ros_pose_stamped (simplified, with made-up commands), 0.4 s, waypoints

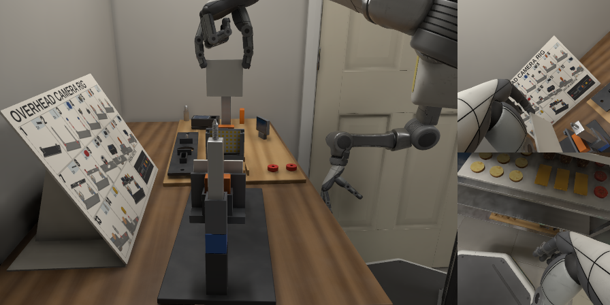R 300 -20 556, -62 1 -78, 73 36 -58, 104, tips 9 -10 133, 25 112 135, 7 113 135, -11 113 131. L 410 618 1112, -6 14 -99, -82 -57 -2, 46, tips 11 -5 134, 17 -87 135, 7 -48 68, -11 -46 60. Base. Camera 7 1220 1177, 51 -79 -33, -84 -54 0
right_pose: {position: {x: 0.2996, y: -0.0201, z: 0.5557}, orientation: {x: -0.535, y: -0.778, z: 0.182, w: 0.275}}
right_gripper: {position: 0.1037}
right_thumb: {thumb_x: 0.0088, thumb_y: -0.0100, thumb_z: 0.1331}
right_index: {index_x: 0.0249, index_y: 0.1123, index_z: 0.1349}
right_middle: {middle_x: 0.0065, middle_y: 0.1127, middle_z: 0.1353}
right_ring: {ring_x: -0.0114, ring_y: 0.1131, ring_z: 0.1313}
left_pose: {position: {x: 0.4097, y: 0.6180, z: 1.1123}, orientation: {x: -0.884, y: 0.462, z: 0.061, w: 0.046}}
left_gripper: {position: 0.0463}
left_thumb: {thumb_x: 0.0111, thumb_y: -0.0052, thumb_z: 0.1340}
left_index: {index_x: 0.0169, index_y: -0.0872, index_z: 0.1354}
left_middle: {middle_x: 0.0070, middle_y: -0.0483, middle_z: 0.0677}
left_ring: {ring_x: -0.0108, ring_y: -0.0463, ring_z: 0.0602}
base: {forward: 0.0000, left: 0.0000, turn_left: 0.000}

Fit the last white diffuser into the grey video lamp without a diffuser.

right_pose: {position: {x: 0.2995, y: -0.0201, z: 0.5558}, orientation: {x: -0.535, y: -0.778, z: 0.182, w: 0.276}}
right_thumb: {thumb_x: 0.0088, thumb_y: -0.0099, thumb_z: 0.1331}
right_index: {index_x: 0.0249, index_y: 0.1122, index_z: 0.1349}
right_ring: {ring_x: -0.0114, ring_y: 0.1130, ring_z: 0.1314}
left_pose: {position: {x: 0.4094, y: 0.6184, z: 1.0535}, orientation: {x: -0.884, y: 0.460, z: 0.061, w: 0.049}}
left_gripper: {position: 0.0309}
left_thumb: {thumb_x: 0.0122, thumb_y: -0.0294, thumb_z: 0.1329}
left_index: {index_x: 0.0183, index_y: -0.0650, index_z: 0.1324}
left_middle: {middle_x: 0.0072, middle_y: -0.0481, middle_z: 0.0675}
left_ring: {ring_x: -0.0108, ring_y: -0.0459, ring_z: 0.0603}
